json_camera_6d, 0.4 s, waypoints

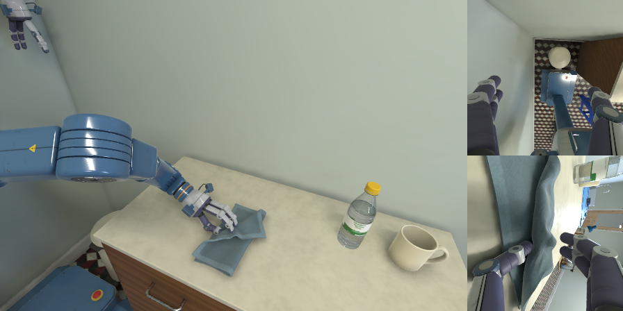R -21 213 657, 76 65 -4, 47 -59 -66, 41, tips 0 -28 145, 12 30 147, -12 30 147. L -753 -407 853, -2 84 55, 91 24 -33, 126, tips 0 75 145, 12 -74 147, -12 -74 147. Camera 1378, 2 -83 -55
{"right": {"position": [-0.021, 0.213, 0.657], "rotation": [0.454, -0.485, 0.747, 0.465, -0.586, -0.663], "gripper": 0.041, "thumb": [0.000, -0.028, 0.145], "index": [0.012, 0.030, 0.147], "middle": [-0.012, 0.030, 0.147]}, "left": {"position": [-0.753, -0.407, 0.853], "rotation": [0.406, -0.494, 0.769, 0.914, 0.242, -0.327], "gripper": 0.126, "thumb": [0.000, 0.075, 0.145], "index": [0.012, -0.074, 0.147], "middle": [-0.012, -0.074, 0.147]}}

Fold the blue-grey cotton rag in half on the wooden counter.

{"right": {"position": [-0.020, 0.211, 0.655], "rotation": [0.454, -0.483, 0.748, 0.468, -0.585, -0.662], "gripper": 0.049, "thumb": [0.000, -0.036, 0.146], "index": [0.012, 0.030, 0.146], "middle": [-0.012, 0.031, 0.147]}, "left": {"position": [-0.753, -0.407, 0.854], "rotation": [0.406, -0.495, 0.768, 0.914, 0.242, -0.327], "gripper": 0.126, "thumb": [0.000, 0.075, 0.145], "index": [0.012, -0.074, 0.147], "middle": [-0.012, -0.074, 0.147]}}
